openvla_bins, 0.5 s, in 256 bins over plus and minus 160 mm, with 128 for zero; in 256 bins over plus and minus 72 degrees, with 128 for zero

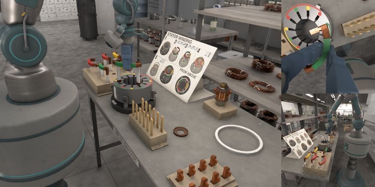R -58 -114 954, -1 88 47, -17 47 -87, 14. Base. Camera 567, 0 -89 -46

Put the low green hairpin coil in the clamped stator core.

131 135 128 126 128 128 0 128 128 128
